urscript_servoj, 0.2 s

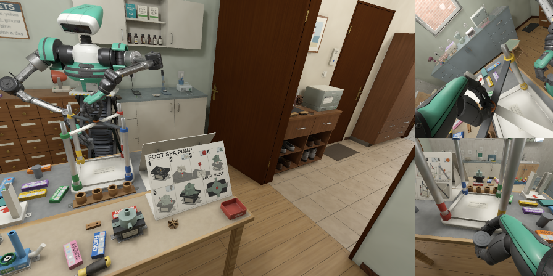R joints 40 44 -100 111 -17 -37 123, 295 21 97, -7 57 -82, 99 12 0, 22, tips 15 26 124, 24 63 126, 6 63 125, -10 43 56, -22 42 51. L joints 100 51 -107 91 119 -50 -42, 510 149 359, 0 0 -100, -35 94 0, 21, tips 15 -30 124, 23 -68 125, 7 -64 125, -10 -42 56, -22 -42 51. Torso joints 417. Base. Camera 1582 509 772, -88 19 -44, 17 98 8
servoj([0.6956, 0.7651, -1.7502, 1.9391, -0.2899, -0.6463, 2.1473]) # right
rq_move(198) # right
set_thumb([0.015, 0.026, 0.124]) # right
set_index([0.024, 0.063, 0.126]) # right
set_middle([0.006, 0.063, 0.125]) # right
set_ring([-0.010, 0.043, 0.056]) # right
set_little([-0.022, 0.042, 0.051]) # right
servoj([1.7376, 0.8886, -1.8645, 1.5863, 2.0849, -0.8761, -0.7257]) # left
rq_move(199) # left
set_thumb([0.015, -0.030, 0.124]) # left
set_index([0.023, -0.068, 0.125]) # left
set_middle([0.007, -0.064, 0.125]) # left
set_ring([-0.010, -0.042, 0.056]) # left
set_little([-0.022, -0.042, 0.051]) # left
set_torso([0.417])
set_base([0.000, 0.000, 0.0000])

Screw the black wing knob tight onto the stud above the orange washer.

servoj([0.6942, 0.7649, -1.7497, 1.9360, -0.2919, -0.6430, 2.1491]) # right
rq_move(239) # right
set_thumb([0.016, 0.040, 0.121]) # right
set_index([0.022, 0.055, 0.123]) # right
set_middle([0.006, 0.059, 0.124]) # right
set_little([-0.022, 0.042, 0.050]) # right
servoj([1.6372, 0.7519, -1.7498, 1.3276, 2.2609, -1.2020, -1.2686]) # left
rq_move(239) # left
set_thumb([0.017, -0.053, 0.115]) # left
set_index([0.023, -0.054, 0.121]) # left
set_middle([0.006, -0.055, 0.121]) # left
set_ring([-0.011, -0.042, 0.056]) # left
set_torso([0.418])
set_base([0.000, 0.000, 0.0001])
